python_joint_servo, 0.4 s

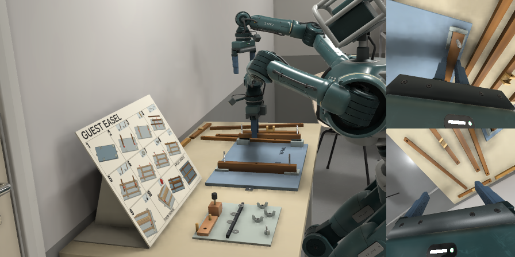R joints 139 50 -126 71 -64 104 -141, 481 -404 1053, -1 -1 -100, 42 91 -1, 110. L joints 112 -20 -115 67 -56 71 75, 402 -166 833, -1 0 -100, -1 -100 0, 20. Torso joints 255. Base. Camera 111 1533 1323, 29 -92 -26, -96 -29 -6
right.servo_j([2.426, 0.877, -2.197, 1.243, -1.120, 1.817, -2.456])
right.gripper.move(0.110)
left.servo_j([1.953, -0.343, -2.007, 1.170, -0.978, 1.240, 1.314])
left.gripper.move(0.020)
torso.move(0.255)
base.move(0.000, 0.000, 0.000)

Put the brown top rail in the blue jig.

right.servo_j([2.426, 0.878, -2.198, 1.245, -1.121, 1.816, -2.456])
left.servo_j([1.905, -0.337, -1.985, 1.171, -1.041, 1.248, 1.346])
left.gripper.move(0.000)
